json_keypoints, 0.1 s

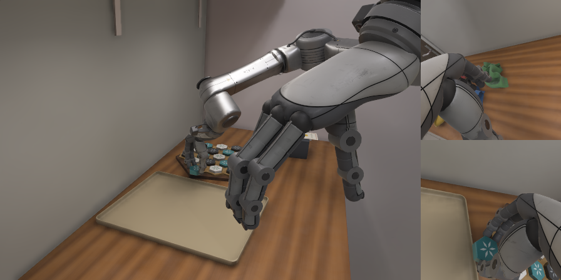R 513 -664 58, 0 0 -100, 23 -97 0, 37, tips 14 22 134, 26 75 135, 7 76 135, -11 45 63. L 614 5 351, 0 0 -100, -100 0 0, 104, tips 9 10 133, 25 -112 135, 6 -113 135, -11 -113 131. Base. Camera 793 253 514, -31 -88 -36, -95 32 4
{"right": {"points": [513.7, -664.3, 177.5, 506.8, -636.8, 57.5, 520.0, -691.9, 57.5], "thumb": [14.0, 22.4, 134.0], "index": [25.9, 74.8, 135.5], "middle": [6.6, 75.7, 135.0], "ring": [-11.3, 45.2, 62.6]}, "left": {"points": [613.9, 5.1, 470.8, 551.8, 5.3, 350.9, 675.5, 5.2, 350.6], "thumb": [8.8, 9.9, 133.1], "index": [24.9, -112.4, 134.9], "middle": [6.5, -112.6, 135.3], "ring": [-11.3, -113.2, 131.3]}, "base": [0.0, 0.0, 0.000]}

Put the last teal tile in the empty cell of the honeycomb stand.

{"right": {"points": [494.6, -706.5, 174.6, 491.1, -685.7, 54.7, 497.3, -727.2, 54.6], "thumb": [14.0, 30.6, 132.1], "index": [25.3, 70.0, 134.5], "middle": [6.4, 72.3, 134.2], "ring": [-11.4, 45.3, 62.4]}, "left": {"points": [613.7, 4.7, 470.9, 551.5, 5.0, 351.1, 675.2, 5.0, 350.7]}, "base": [0.1, 0.1, 0.000]}
